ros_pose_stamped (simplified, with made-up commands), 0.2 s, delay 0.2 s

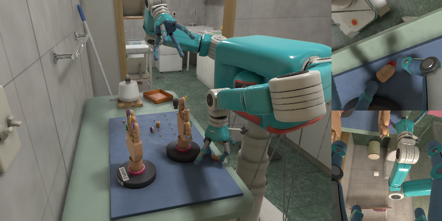R 400 -54 387, -1 71 -71, -71 50 50, 126, tips 0 -73 123, 73 0 123, 0 73 123, -69 0 126. L 323 128 32, 0 1 -100, -20 98 1, 42, tips 0 28 123, 96 0 108, 0 -27 123, -93 0 112. Base. Camera 767 699 526, -37 -83 -41, -91 41 -1
right_pose: {position: {x: 0.3997, y: -0.0537, z: 0.3874}, orientation: {x: -0.355, y: 0.853, z: 0.355, w: 0.143}}
right_gripper: {position: 0.1261}
right_thumb: {thumb_x: 0.0000, thumb_y: -0.0726, thumb_z: 0.1232}
right_index: {index_x: 0.0727, index_y: 0.0000, index_z: 0.1232}
right_middle: {middle_x: 0.0000, middle_y: 0.0730, middle_z: 0.1233}
right_ring: {ring_x: -0.0685, ring_y: 0.0000, ring_z: 0.1262}
left_pose: {position: {x: 0.3225, y: 0.1275, z: 0.0321}, orientation: {x: -0.100, y: 0.995, z: 0.004, w: 0.000}}
left_gripper: {position: 0.0417}
left_thumb: {thumb_x: 0.0000, thumb_y: 0.0278, thumb_z: 0.1233}
left_index: {index_x: 0.0963, index_y: 0.0000, index_z: 0.1084}
left_middle: {middle_x: 0.0000, middle_y: -0.0273, middle_z: 0.1235}
left_ring: {ring_x: -0.0925, ring_y: 0.0000, ring_z: 0.1118}
base: {forward: 0.0000, left: 0.0000, turn_left: 0.000}

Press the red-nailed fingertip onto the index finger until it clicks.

right_pose: {position: {x: 0.3998, y: -0.0538, z: 0.3874}, orientation: {x: -0.355, y: 0.853, z: 0.355, w: 0.143}}
right_thumb: {thumb_x: 0.0000, thumb_y: -0.0725, thumb_z: 0.1226}
right_index: {index_x: 0.0724, index_y: 0.0000, index_z: 0.1230}
right_middle: {middle_x: 0.0000, middle_y: 0.0726, middle_z: 0.1225}
right_ring: {ring_x: -0.0726, ring_y: 0.0000, ring_z: 0.1229}
left_pose: {position: {x: 0.3224, y: 0.1271, z: 0.0248}, orientation: {x: -0.100, y: 0.995, z: 0.004, w: 0.001}}
left_gripper: {position: 0.0396}
left_thumb: {thumb_x: 0.0000, thumb_y: 0.0253, thumb_z: 0.1233}
left_index: {index_x: 0.0958, index_y: 0.0000, index_z: 0.1090}
left_middle: {middle_x: 0.0000, middle_y: -0.0249, middle_z: 0.1234}
left_ring: {ring_x: -0.0964, ring_y: 0.0000, ring_z: 0.1078}
base: {forward: -0.0002, left: 0.0000, turn_left: -0.001}
